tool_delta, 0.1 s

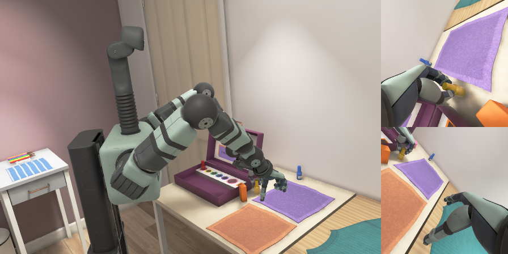R 222 599 1011, -1 100 0, 84 1 55, 81, tips 13 -11 103, 20 89 104, 5 90 105, -9 34 56. L 227 740 1360, 0 100 -1, -99 0 -15, 9, tips 12 -27 104, 20 -50 106, 5 -48 105, -9 -36 47. Base. Camera 798, -3 30 95, 99 11 0

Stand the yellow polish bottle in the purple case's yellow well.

R500500500t500500500i500500500m500500500r500500500 L500500483500500500491t503486496i498509497m500505498r500500500 B500500500
